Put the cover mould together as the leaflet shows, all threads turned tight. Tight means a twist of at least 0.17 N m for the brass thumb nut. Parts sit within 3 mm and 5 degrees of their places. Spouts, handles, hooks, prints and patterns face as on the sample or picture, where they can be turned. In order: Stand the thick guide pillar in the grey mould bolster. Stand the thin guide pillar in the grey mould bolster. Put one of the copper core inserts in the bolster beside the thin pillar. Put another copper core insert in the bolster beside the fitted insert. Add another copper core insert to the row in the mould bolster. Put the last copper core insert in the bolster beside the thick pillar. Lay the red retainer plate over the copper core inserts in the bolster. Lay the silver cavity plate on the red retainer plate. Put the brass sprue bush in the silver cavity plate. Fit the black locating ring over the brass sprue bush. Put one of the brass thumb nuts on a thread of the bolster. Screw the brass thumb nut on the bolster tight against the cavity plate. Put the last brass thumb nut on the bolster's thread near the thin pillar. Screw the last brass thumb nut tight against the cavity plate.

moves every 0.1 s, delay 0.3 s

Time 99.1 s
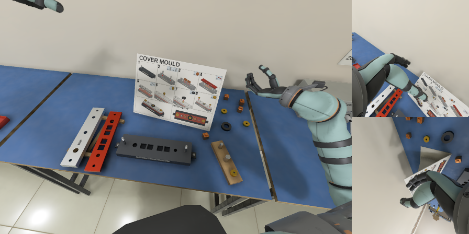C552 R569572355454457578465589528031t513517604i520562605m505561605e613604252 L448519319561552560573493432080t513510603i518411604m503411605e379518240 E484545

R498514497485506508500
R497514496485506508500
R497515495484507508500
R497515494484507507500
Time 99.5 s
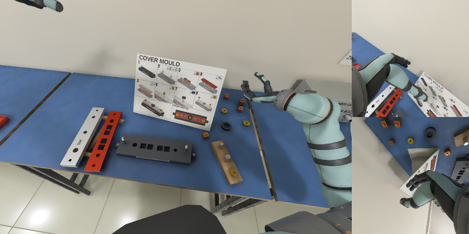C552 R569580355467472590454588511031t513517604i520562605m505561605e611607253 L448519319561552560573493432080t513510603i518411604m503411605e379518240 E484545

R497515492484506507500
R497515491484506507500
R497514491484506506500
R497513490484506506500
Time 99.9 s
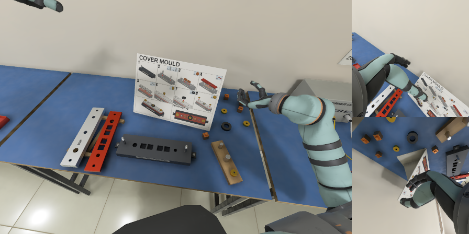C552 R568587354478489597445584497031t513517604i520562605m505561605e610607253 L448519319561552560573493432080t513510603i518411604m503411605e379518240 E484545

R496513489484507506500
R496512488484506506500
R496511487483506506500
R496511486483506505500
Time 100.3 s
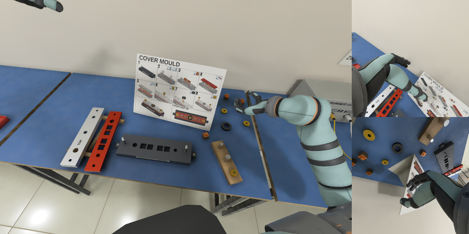C552 R567596350489514598435574482031t513517604i520562605m505561605e611606254 L448519319561552560573493432080t513510603i518411604m503411605e379518240 E484545

R496511485483506505500
R495510485483506505500
R495508484484506505500
R495507483483506505500
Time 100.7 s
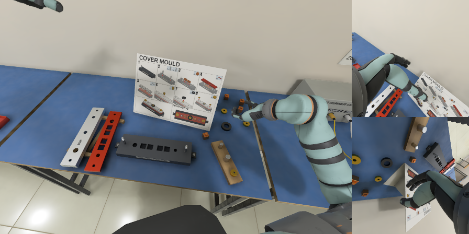C552 R565603344496539592427562471031t513517604i520562605m505561605e612605256 L448519319561552560573493432080t513510603i518411604m503411605e379518240 E484545

R495506483483505505500
R495506483483505505500
R495505482483506505500
R495504482483506505500e498500506
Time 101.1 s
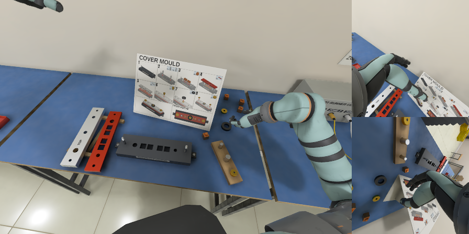C552 R564607337500558581420549465031t513517604i520562605m505561605e613603258 L448519319561552560573493432080t513510603i518411604m503411605e379518240 E484545

R494503482483505505500e497501506
R494502482483505504500e498500506
R495502482482505504500
R495501482482505505500
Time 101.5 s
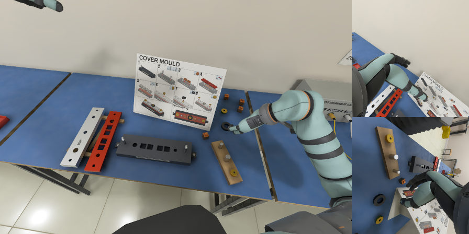C552 R561611328502580560413531461031t513517604i520562605m505561605e613602259 L448519319561552560573493432080t513510603i518411604m503411605e379518240 E484545

R494501483483505505500
R495502483483505504500
R495503484483505504500
R495505485483504504500
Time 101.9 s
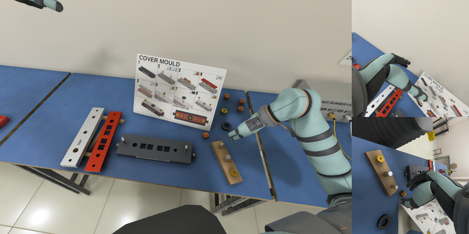C552 R559613319500593537408515462031t513517604i520562605m505561605e612603261 L448519319561552560573493432080t513510603i518411604m503411605e379518240 E484545

R496512485483504504500
R496517486485504503500
R497517491490502502500
R498514495
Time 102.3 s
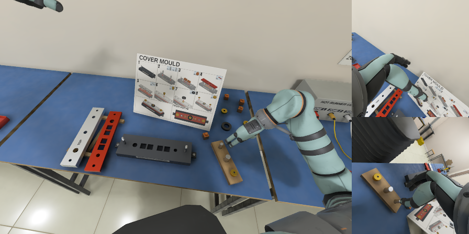C552 R557616312496599511406500467031t513517604i520562605m505561605e611604261 L448519319561552560573493432080t513510603i518411604m503411605e379518240 E484545

R499507497499500500500
hold
hold
hold
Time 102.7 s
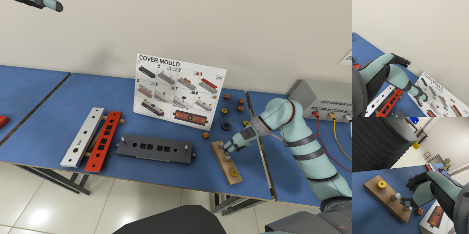C552 R556623308493600499405493470031t513517604i520562605m505561605e609607258 L448519319561552560573493432080t513510603i518411604m503411605e379518240 E484545

hold
R500498499
R500497498
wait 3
Re504496501
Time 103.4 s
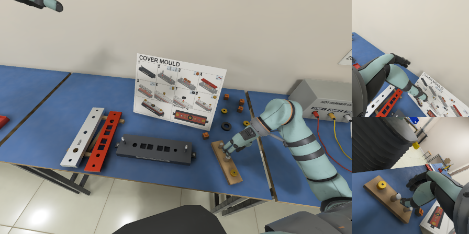C552 R556623308493600498405493470031t513517604i520562605m505561605e609607258 L448519319561552560573493432080t513510603i518411604m503411605e379518240 E484545

Re516482503
Re526469504
Re528462506
Re526458508
Re523455510
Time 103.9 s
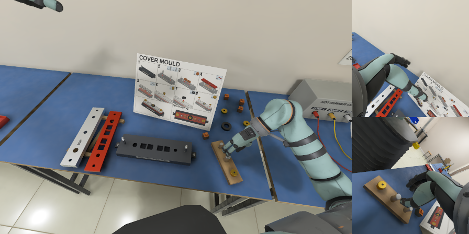C552 R556623308494600498405493470031t513517604i520562605m505561605e613603258 L448519319561552560573493432080t513510603i518411604m503411605e379518240 E484545

R499498499e519452512
Re515450514
Re509453515
Re504472509
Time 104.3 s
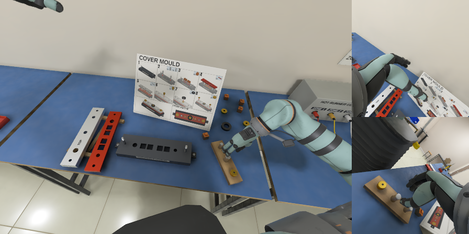C552 R555623308494600498405494470031t513517604i520562605m505561605e624585262 L448519319561552560573493432080t513510603i518411604m503411605e379518240 E484545

hold
hold
hold
R500505499
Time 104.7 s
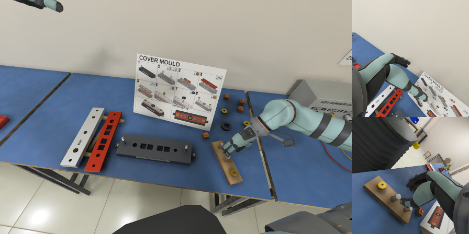C552 R555623308494600498405494470031t513517604i520562605m505561605e629566267 L448519319561552560573493432080t513510603i518411604m503411605e379518240 E484545

R500512499500501500500
R499517499
R499520498
R499518498
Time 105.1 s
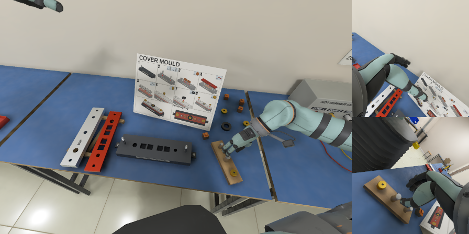C552 R555624308493600498405493470031t513517604i520562605m505561605e629567267 L448519319561552560573493432080t513510603i518411604m503411605e379518240 E484545

R499513499
R499506499
R499500499500500500500
hold
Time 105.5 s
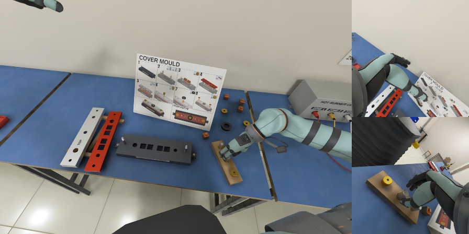C552 R555633308493600498405493471031t513517604i520562605m505561605e627572267 L448519319561552560573493432080t513510603i518411604m503411605e379518239 E484545

Rt500502500i500498500m500498500
Rt500505500i500495500m500496500
hold
Rt500504500i500495500m500496500
Rt500504500i500495500m500496500
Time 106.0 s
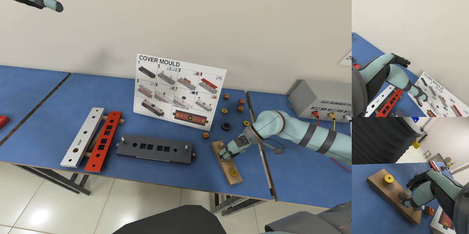C552 R555635308493600498405493471029t513518604i520561605m505560605e627573267 L448519319561552560573493432080t513510603i518411604m503411605e379518240 E484545

R500499499i500495500m500496500
Rt500503500i500495500m500496500
Rt500503500i500495500m500496500
Rt500504500i500499500m500496500
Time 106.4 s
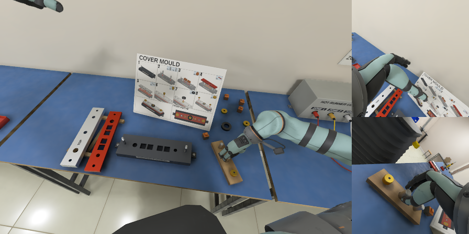C552 R555635308493600498405493471018t513524604i520554605m505555605e627573267 L448519319561552560573493432080t513510603i518411604m503411605e379518240 E484545

Rt500499500i500501500m500496500
Rt500504499i500497499m500499499
Rt501511497i499493498m500497498
R500498499m500497498
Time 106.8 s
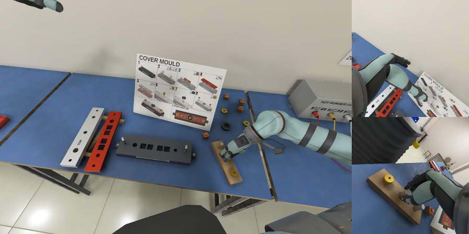C552 R555635308493600498405493471014t513525605i520552606m505551605e627573267 L448519319561552560573493432080t513510603i518411604m503411605e379518240 E484545

R500493499t501513496i499493498m500495498
R500488499t501513496
R499484499t501514496i499492498m500494498
R499480498
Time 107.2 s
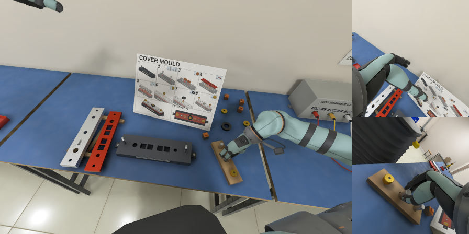C552 R555635308493600498405493471012t513526604i520550605m505551605e627573267 L448519319561552560573493432080t513510603i518411604m503411605e379518240 E484545

R500481499t501515495i498492497m499492497
R500485499t502517494i498491497m499491496
R499491499t502518493i498491496
hold
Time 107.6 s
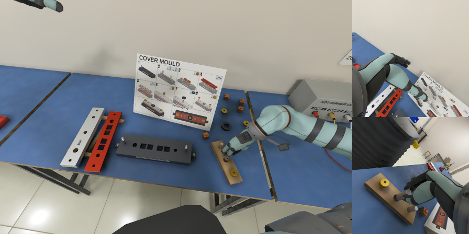C552 R555627308493600498405493471011t513527604i521550606m506551605e628569267 L448519319561552560573493432080t513510603i518411604m503411605e379518239 E484545

R500498499
Rm500491496
hold
Re500483508
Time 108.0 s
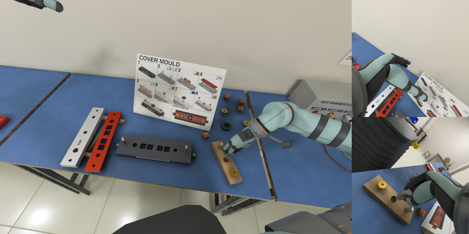C552 R555625308493600498405493471010t513527604i521549605m505551605e628567267 L448519319561552560573493432080t513510603i518411604m503411605e379518239 E484545

Re500466514
Re497464516
Re496468514
Re495474513
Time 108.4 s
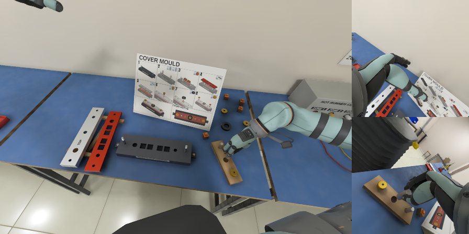C552 R555625308493600498405493471010t513527604i521549605m505551605e629564269 L448519319561552560573493432080t513510603i518411604m503411605e379517240 E484545

Re494478512
Re494483510
Re495487508
Re494488509
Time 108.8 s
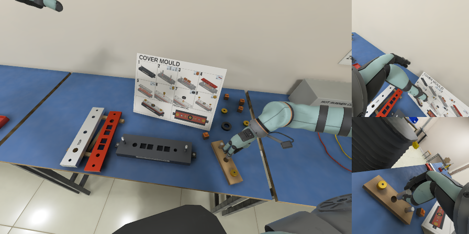C552 R555625308493600498405493471010t513527604i521549605m505551605e627550275 L448519319561552560573493432080t513510603i518411604m503411605e379518239 E484545

Re495489507
Re495490507
hold
Re496493505
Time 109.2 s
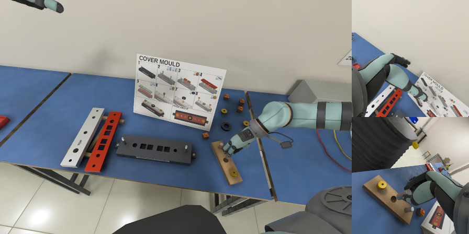C552 R555625308493600498405493471010t513527604i521549605m505551605e625543278 L448519319561552560573493432080t513510603i518411604m503411605e379518239 E484545

Re494491508
Re494490507
Re494491507
Re494492507
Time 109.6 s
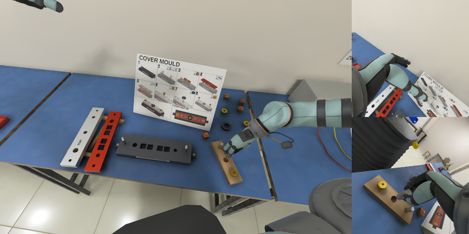C552 R555625307493600498405493471010t513527604i521549605m505551605e623538281 L448519319561552560573493432080t513510603i518411604m503411605e379517239 E484545

Re494491507
R499494499
R498488499500501499500
R489482500500504500500
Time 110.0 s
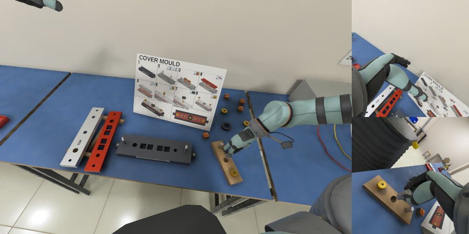C552 R555624307493600498405493471010t513527604i521549605m505551605e621534283 L448519319561552560573493432080t513510603i518411604m503411605e379518239 E484545

R477477502500507500500
R466477504500510500500e491492511
R456482505500513500500e484490522
R451487506501516500500e476491530
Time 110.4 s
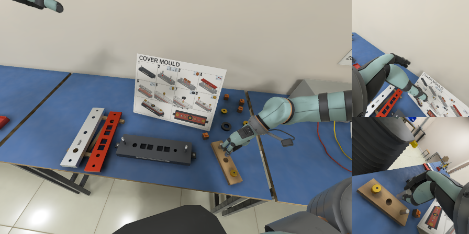C552 R551619308493600498403493475010t513527604i521549605m505551605e620531282 L448519319561552560573493432080t513510603i518411604m503411605e379518239 E484545

R448491507501517500500e463482538
R455493503500513502500t503517494i497490497e450468538
R471494500500508502500e450464528
R483495501500506501500e458470517
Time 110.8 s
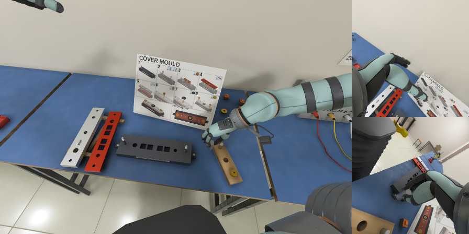C552 R532613311494600500400494496010t513527604i521549605m505551605e614527291 L448519319561552560573493432080t513510603i518411604m503411605e379518239 E484545

R487498500501505500500e473486511
R488499501502506499500e482497509
R487499501502506499500e484498509
R486500501501506499500e480497510
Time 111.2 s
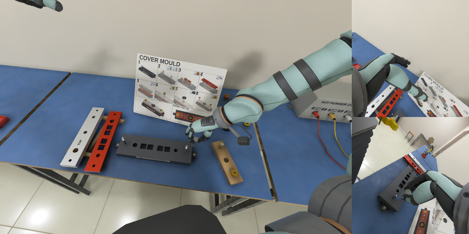C552 R520611312492600500401492508010t514527604i520550606m505550605e593513303 L448519318561552560573493432080t513510603i518411604m503411605e379517239 E484545

R477499502500508500500e469494511
R462498505500513500500
R452499506500516500500
R450500506501516501500e444501511
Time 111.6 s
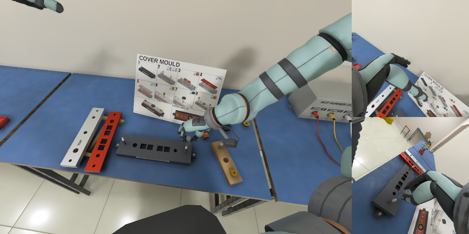C552 R513611313493600502402493517010t514527604i520550606m505550605e584511307 L448519319561552560573493432080t513510603i518411604m503411605e379518239 E484545

R453501505501516501500e452507508
R457503504501515501500t500517494e452508504
R459505505501514501500e457512503
R460507505500513501500
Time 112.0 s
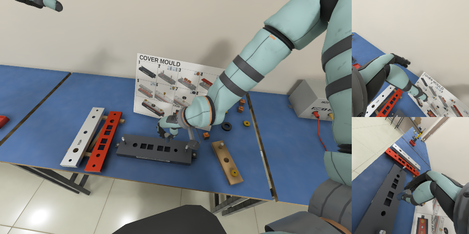C552 R493612316494600504408493539010t514527604i520550606m505550605e561508311 L448519318561552560573493432080t513510603i518411604m503411605e380517239 E484545

R463510504500512501500
R466513504501511501500
R471516503501509501500e474524502
R478520502500507501500e482530505
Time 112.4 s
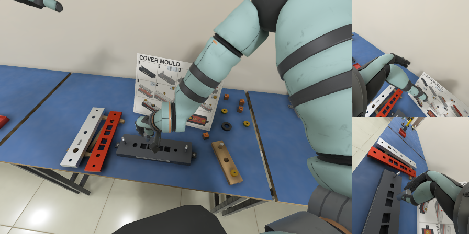C552 R474615319495600506418493557010t514527604i520550606m505550605e540512312 L448519318561552560573493432080t513510603i518411604m503411605e379517239 E484545

R487520502500505501500e487527504
R495517501e492520503
R499510501
hold
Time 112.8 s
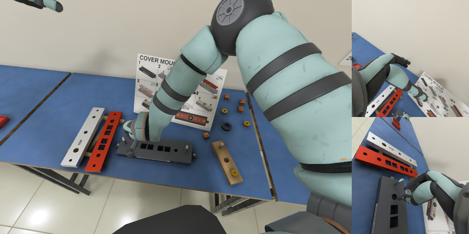C552 R463624320496600507426493567010t514527604i520550606m505550605e527522312 L448519318561552560573493432080t513510603i518411604m503411605e380517239 E484545

hold
R501498499
hold
hold
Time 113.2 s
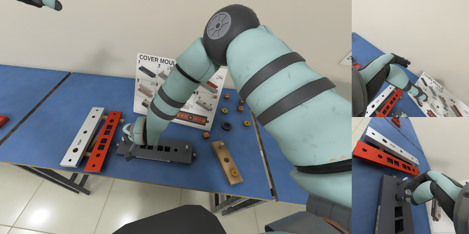C552 R462628320496600507427492568010t514527604i520549606m505550605e525527312 L448518318561552560573493432080t513510603i518411604m503411605e380517239 E484545

hold
R502498499
hold
hold
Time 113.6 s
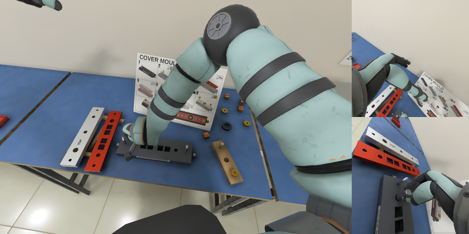C552 R461628320495600507427492568010t514527604i520549606m505550605e525527312 L448518318561552560573493432080t513510603i518411604m503411605e380517239 E484545

hold
R502499500499501502500
R502500500498501503500
R502501500499500502500
R501502500
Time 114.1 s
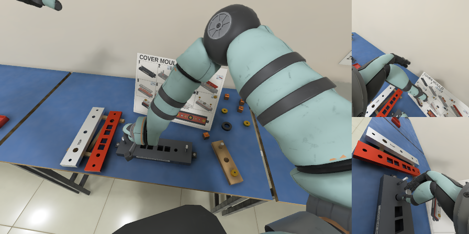C552 R462628320495600507427492568010t514527604i520549606m505550605e525527313 L448518318561552560573493432080t513510603i518411604m503411605e380517239 E484545

R501503499
R501503499t499517494
hold
R501502500
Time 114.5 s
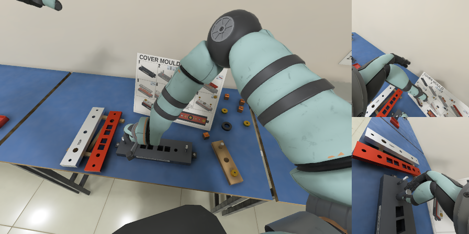C552 R462629320493600505427491568010t514527604i520549606m505550605e527530314 L448518318561552560573493432080t513510603i518411604m503411605e379517239 E484545

hold
hold
R502504499t500520492i498489495m500490495
R502507499t501521492i498488495
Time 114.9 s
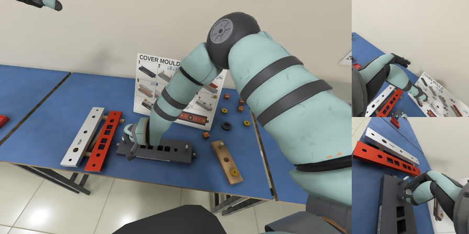C552 R461630321493600505427491568010t513527604i520549606m505550605e527530315 L448518318561552560573493432080t513510603i518411604m503411605e379517240 E484545

R502508499t501522491
R502509499m499489495
R503511499t503523491m498490496
R503512500
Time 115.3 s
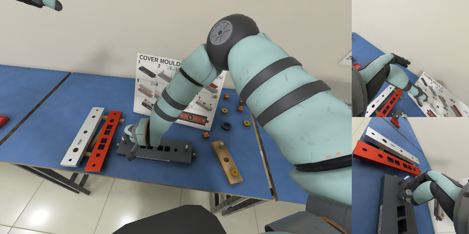C552 R461631321492600505427491568010t512527604i520549605m506550604e527531315 L448518318561552560573493432080t513510603i518411604m503411605e379517240 E484545

R503511500
R502509500
hold
hold
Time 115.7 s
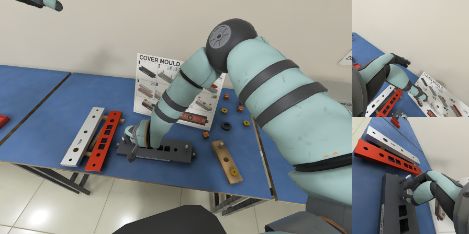C552 R462632321492600506427490568009t512528604i520549605m505551604e527533316 L448518319561552560573493432080t513510603i518411604m503411605e379518240 E484545

R500510500
R499513501
hold
hold
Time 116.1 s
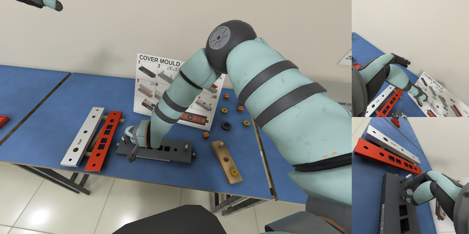C552 R462632321492600506427490568009t512528604i520549605m504551604e527533316 L448518319561552560573493432080t513510603i518411604m503411605e379518240 E484545

R501509500
hold
R501508500
R501506500
R501504500
R501502500
R501500500t502517494i498492497m500492497e498500499
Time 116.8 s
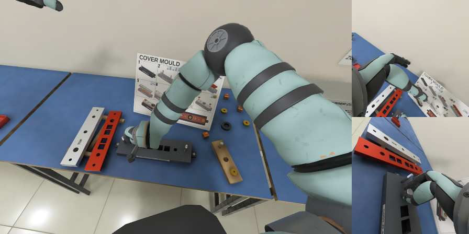C552 R461633321492600506427491568009t512528604i520549605m504551604e526535316 L448518319561552560573493432080t513510603i518411604m503411605e379518240 E484545

Rt501506498i499497499m500497499e498500499
Rt500499500i500501500m500501500
Rt500499500i500501500
Rt500499500i500502500m500502500
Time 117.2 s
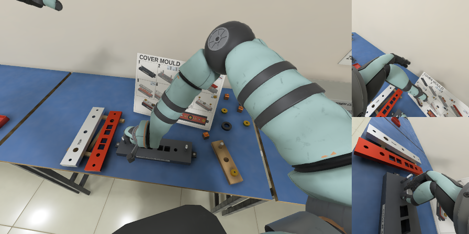C552 R461633320493600505427491568010t512527604i520549605m504551604e526534315 L448518319561552560573493432080t513510603i518411604m503411605e379517240 E484545

Rt500499500i500502500m500503500
Rt500495500i500507500m500506500
Rt500494500i500507500m501505500
hold
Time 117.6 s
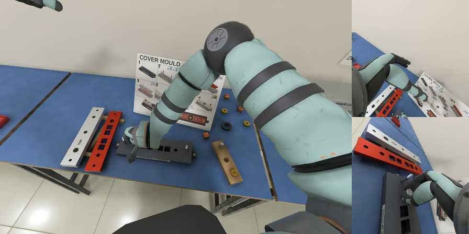C552 R461634320493600505427491568014t512525604i521551605m504552605e526534315 L448519318561552560573493432080t513510603i518411604m503411605e379517239 E484545

Rt500499500
R502498499m501501501
R502494499
R501488499
